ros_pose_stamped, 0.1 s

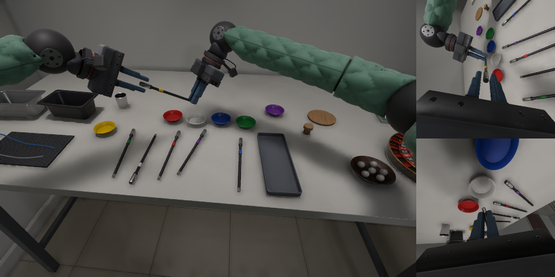R 761 225 94, -39 38 -84, -70 -71 0, 7. L 650 335 187, 59 -59 -55, -51 25 -82, 20. Camera 144 26 460, 75 18 -64, 24 -97 0
right_pose: {position: {x: 0.7605, y: 0.2253, z: 0.0941}, orientation: {x: -0.887, y: 0.364, z: 0.263, w: 0.108}}
right_gripper: {position: 0.0070}
left_pose: {position: {x: 0.6504, y: 0.3348, z: 0.1873}, orientation: {x: -0.413, y: 0.778, z: -0.452, w: 0.142}}
left_gripper: {position: 0.0199}

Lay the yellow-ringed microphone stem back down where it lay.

right_pose: {position: {x: 0.7607, y: 0.2253, z: 0.0940}, orientation: {x: -0.887, y: 0.364, z: 0.263, w: 0.108}}
right_gripper: {position: 0.0000}
left_pose: {position: {x: 0.6503, y: 0.3347, z: 0.1875}, orientation: {x: -0.223, y: 0.852, z: -0.408, w: 0.242}}
